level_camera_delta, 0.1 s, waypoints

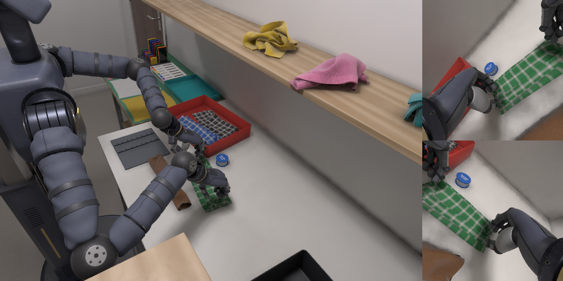R 13 726 627, 0 100 0, 86 1 51, 23, tips 15 28 124, 21 66 125, 4 66 125, -13 66 121, -27 68 109. L -60 728 810, 0 100 0, -96 0 -29, 23, tips 15 -28 124, 21 -66 125, 4 -66 125, -13 -66 122, -27 -68 109. Base. Camera 1588, 1 62 78, 100 -1 0

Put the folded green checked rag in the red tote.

R499503501501499499501t501502500i500499500m500499500r500499500l500498500 L500502500500500500502t500499500i500499500m500499500r500498499l500501500 B500500500
